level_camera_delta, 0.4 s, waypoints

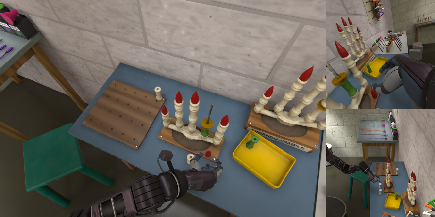R 82 550 157, 34 57 75, 91 0 -42, 22, tips 12 16 104, 13 63 105, 5 37 62, -8 34 56, -18 33 50. Base. Camera 672, -7 86 51, 100 8 0

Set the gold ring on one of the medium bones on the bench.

R494472577500504500501t500499500m500500500r500500500l500500501 B500500500
